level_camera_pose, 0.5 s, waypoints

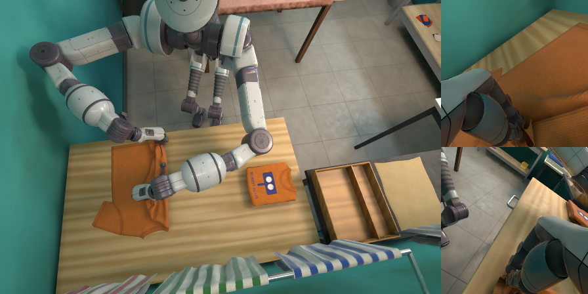R -292 1000 386, -1 100 1, 99 1 17, 0, tips 21 48 154, 30 64 155, 7 61 154. L -314 1001 110, 1 100 0, 99 0 17, 0, tips 20 -49 154, 30 -64 155, 4 -59 154. Base. Camera 1814, 3 94 33, 100 -3 0
R427750346499600501599501517000t500500500i500500500m500500500 L422750277501600500599500517000t500500500i500500500m500500500 B500500500

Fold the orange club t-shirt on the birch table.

R428748347499600501599501517001t505537483i498474488m499489494 L425745275t506462483i498525488m503510494
